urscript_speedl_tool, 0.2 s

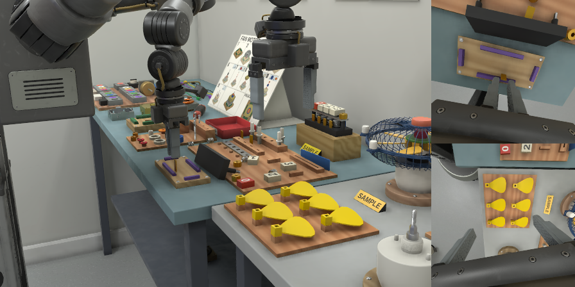R 116 201 901, 0 100 0, 81 0 58, 110. L -111 359 1168, 0 100 0, 37 0 -93, 17. Base. Camera 1274, -1 28 96, 100 3 0

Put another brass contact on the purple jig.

speedl(in_tool([0.000, 0.000, 0.000, 0.00, 0.00, 0.00]), a=5) # right
rq_move(0) # right
speedl(in_tool([0.101, -0.047, -0.121, 0.00, 0.00, -0.13]), a=5) # left
rq_move(216) # left
set_base([0.000, 0.000, 0.00])
